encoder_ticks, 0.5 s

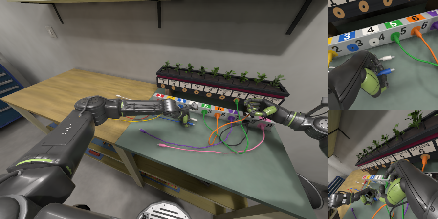R joints 31 59 -20 90 127 -49 20, 532 -263 182, -2 98 -21, 100 2 -1, 9, tips 17 30 106, 18 65 108, 6 43 74, -9 40 66, -21 39 59. L joints 80 23 -95 92 55 -49 85, 535 -45 7, -13 -43 -89, -99 9 10, 2, tips 18 -34 106, 18 -59 107, 6 -43 66, -10 -40 59, -21 -40 53. Torso joints 389. Base. Camera 105 14 504, 72 15 -68, 20 -98 0
2401,2724,1819,3068,3496,1493,2279,9,17,30,106,18,65,108,6,43,74,-9,40,66,-21,39,59,2955,2315,972,3089,2679,1489,3014,2,18,-34,106,18,-59,107,6,-43,66,-10,-40,59,-21,-40,53,389,0,0,2048

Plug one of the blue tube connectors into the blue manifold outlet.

2400,2724,1819,3068,3496,1493,2278,9,17,30,106,17,64,108,6,43,74,-10,40,65,-22,39,59,2973,2303,1023,3136,2650,1338,3258,0,18,-38,104,19,-55,106,6,-44,63,-10,-41,57,-21,-41,52,389,0,0,2048
